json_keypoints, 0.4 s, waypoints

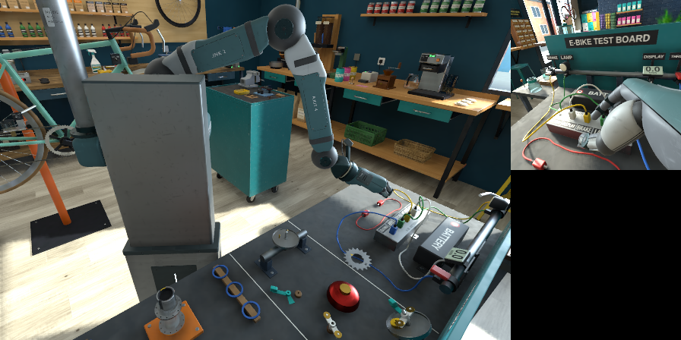R -35 -650 141, 40 -62 -67, -82 -58 5, 16, tips 15 25 124, 15 69 125, 6 43 74. Base. Camera -698 -192 597, 87 -7 -49, -7 -100 2
{"arm": {"points": [-82.6, -575.7, 222.0, -19.9, -640.1, 140.5, -49.2, -660.7, 142.1], "thumb": [15.3, 25.3, 124.3], "index": [15.3, 69.0, 125.0], "middle": [6.2, 43.4, 73.8]}, "base": [0.0, 0.0, 0.000]}

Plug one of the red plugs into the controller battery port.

{"arm": {"points": [-49.7, -489.3, 112.8, 18.8, -560.6, 42.6, -11.0, -580.4, 42.6], "thumb": [15.3, 24.8, 124.2], "index": [15.0, 69.0, 124.9], "middle": [6.2, 43.6, 73.4]}}
